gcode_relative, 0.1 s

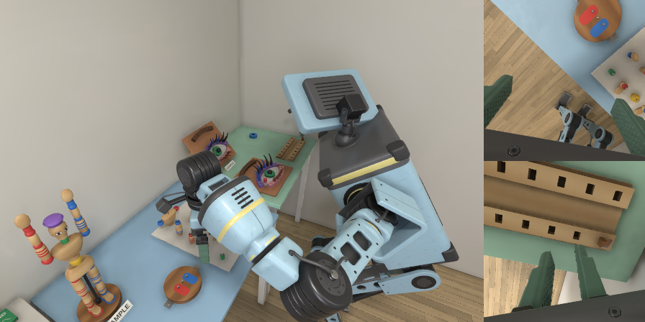R 303 -618 840, 0 0 -100, 24 -97 0, 24. L 501 427 998, 1 0 -100, 34 -94 0, 110. Base. Camera 299 818 1492, 22 -82 -53, -97 -26 -1

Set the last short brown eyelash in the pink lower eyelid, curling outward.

T1 G91 G1 X-3.3 Y-15.2 Z-10.9 A0.4 B-0.2 C-6.9 S24.1
